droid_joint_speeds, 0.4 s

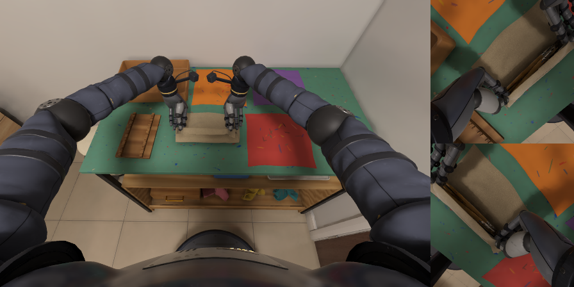R joints 64 9 -69 47 72 -90 26, 552 -56 825, -74 -1 -67, 66 20 -73, 0, tips 16 38 123, 22 48 125, 5 47 125, -13 47 121, -28 49 110. L joints 68 20 -81 53 86 -85 22, 553 132 825, -74 -1 -67, -65 22 72, 0, tips 15 -39 123, 22 -49 125, 6 -48 126, -13 -47 122, -27 -49 109. Torso joints 707. Base. Head 0 58. Camera 119 0 1404, 53 0 -85, 0 -100 0

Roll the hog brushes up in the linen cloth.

[0.01, -0.03, 0.00, -0.07, -0.05, 0.08, -0.05, 1.00, 0.000, 0.000, 0.000, 0.000, 0.000, 0.000, 0.000, 0.000, 0.000, 0.000, 0.000, 0.000, 0.000, 0.000, 0.000, 0.00, -0.03, 0.01, -0.06, -0.05, 0.08, -0.04, 1.00, 0.000, 0.000, 0.000, 0.000, 0.000, 0.000, 0.000, 0.000, 0.000, 0.000, 0.000, 0.000, 0.000, 0.000, 0.000, 0.000, 0.000, 0.000, 0.000, 0.00, 0.00]
